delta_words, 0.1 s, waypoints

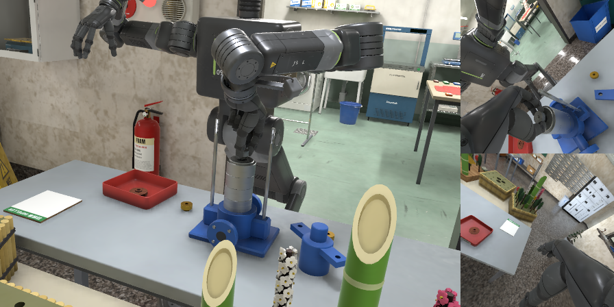R -377 132 1248, 0 100 0, -50 0 -87, 96, tips 15 -12 123, 21 106 124, 4 106 125, -13 107 122, -28 104 102. L 46 257 805, -15 99 7, -42 0 -91, 16, tips 15 -30 124, 24 -61 125, 6 -63 125, -10 -43 56, -22 -42 51. Base. Camera 455, 2 31 95, 100 -7 0

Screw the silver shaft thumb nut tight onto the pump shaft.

R right 0 tipaway 0t500500500 L away 1 tipright 1 close 15t499497499i499501500m500501500r500500500l500500500 B500500500
